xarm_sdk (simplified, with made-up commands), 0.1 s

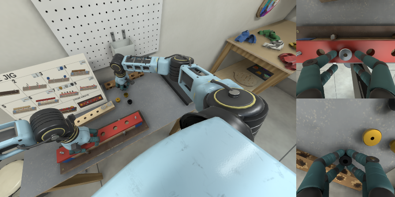R 582 -229 25, 15 -3 -99, -31 95 -8, 3, tips 19 -9 130, 19 10 131, -19 10 131, -19 -10 131. L 350 85 90, 0 0 -100, -22 -98 0, 38, tips 19 27 131, 19 -27 131, -19 -27 131, -19 27 131. Base. Camera 109 -47 577, 43 -37 -82, -64 -76 0
right.set_servo_cartesian([582.4, -229.3, 24.9, -175.3, 7.7, -161.5])
right.set_gripper_position(23)
right.move_thumb(19.0, -9.4, 130.5)
right.move_index(18.6, 9.8, 130.6)
right.move_middle(-18.6, 9.6, 130.6)
right.move_ring(-18.6, -10.0, 130.5)
left.set_servo_cartesian([350.4, 85.3, 89.9, -179.9, -0.1, -12.7])
left.set_gripper_position(291)
left.move_thumb(18.6, 27.4, 130.9)
left.move_index(18.6, -27.1, 131.2)
left.move_middle(-18.6, -26.6, 130.9)
left.move_ring(-18.6, 26.8, 131.0)
base.move(0.0, 0.0, 0.0)

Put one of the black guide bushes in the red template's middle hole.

right.set_servo_cartesian([581.9, -228.5, 29.0, -175.3, 7.7, -161.5])
right.set_gripper_position(0)
right.move_thumb(18.7, -5.9, 129.3)
right.move_index(18.6, 4.1, 127.6)
right.move_middle(-18.6, 3.0, 128.0)
right.move_ring(-18.6, -3.1, 127.5)
left.set_servo_cartesian([351.2, 86.9, 94.2, -179.9, -0.1, -12.7])
left.set_gripper_position(288)
left.move_thumb(18.6, 27.2, 130.9)
left.move_index(18.6, -27.7, 131.2)
left.move_middle(-18.6, -26.5, 131.0)
left.move_ring(-18.6, 26.6, 131.1)
base.move(0.1, 0.0, 0.0)
